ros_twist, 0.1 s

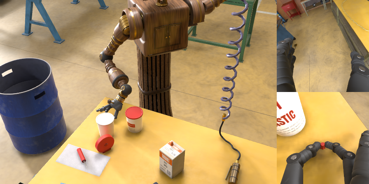R 317 -497 23, 24 -68 -69, -90 -42 10, 7, tips 0 -13 144, 23 91 139, 0 11 146, -23 96 135. L 456 632 714, 60 62 -50, 53 -78 -33, 126, tips 0 76 145, 23 -74 147, 0 -74 147, -23 -74 147. Camera 1875 -727 1493, -75 22 -63, 31 95 -4

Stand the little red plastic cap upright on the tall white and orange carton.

right_twist: {linear: {x: 0.002, y: 0.014, z: 0.102}, angular: {x: 0.00, y: 0.00, z: 0.09}}
right_gripper: {position: 0.000}
right_thumb: {thumb_x: 0.000, thumb_y: 0.000, thumb_z: 0.000}
right_index: {index_x: 0.000, index_y: 0.000, index_z: 0.000}
right_middle: {middle_x: 0.000, middle_y: 0.000, middle_z: 0.000}
right_ring: {ring_x: 0.000, ring_y: -0.021, ring_z: 0.010}
left_twist: {linear: {x: -0.006, y: 0.003, z: 0.000}, angular: {x: 0.00, y: 0.00, z: 0.00}}
left_gripper: {position: 0.126}
left_thumb: {thumb_x: 0.000, thumb_y: 0.000, thumb_z: 0.000}
left_index: {index_x: 0.000, index_y: 0.000, index_z: 0.000}
left_middle: {middle_x: 0.000, middle_y: 0.000, middle_z: 0.000}
left_ring: {ring_x: 0.000, ring_y: 0.000, ring_z: 0.000}
